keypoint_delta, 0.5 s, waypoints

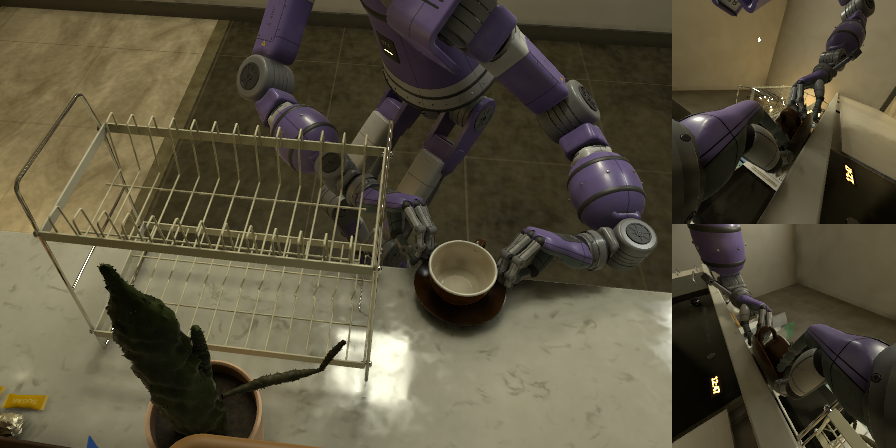R 139 772 580, 30 47 -83, 66 -73 -18, 13, tips 15 33 124, 21 61 125, 4 61 126, -12 61 122. L 270 778 535, -75 47 -47, 62 74 -26, 0, tips 17 -39 123, 21 -55 126, 4 -48 122, -12 -48 122. Camera 799, 0 77 64, 100 0 0

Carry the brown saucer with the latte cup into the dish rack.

R512505483496503501502496499t500501499m500500500r500500500 L500500501500500500500500500t495478490i498522490m500502499r500499500
